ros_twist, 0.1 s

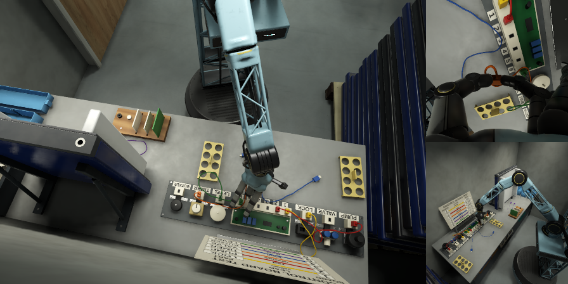R 801 -31 141, 7 7 -99, 71 -70 0, 13, tips 0 -20 157, 30 126 155, 0 16 160, -30 126 155. Base. Camera 993 -209 1140, -36 3 -93, 15 99 -3

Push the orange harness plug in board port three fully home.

twist: {linear: {x: 0.005, y: 0.001, z: 0.004}, angular: {x: -0.11, y: 0.10, z: 0.93}}
gripper: {position: 0.000}
thumb: {thumb_x: 0.000, thumb_y: 0.000, thumb_z: 0.000}
index: {index_x: 0.000, index_y: 0.000, index_z: 0.000}
middle: {middle_x: 0.000, middle_y: 0.000, middle_z: 0.000}
ring: {ring_x: 0.000, ring_y: 0.000, ring_z: 0.000}
cmd_vel: {linear: {x: 0.000, y: 0.000}, angular: {z: 0.00}}
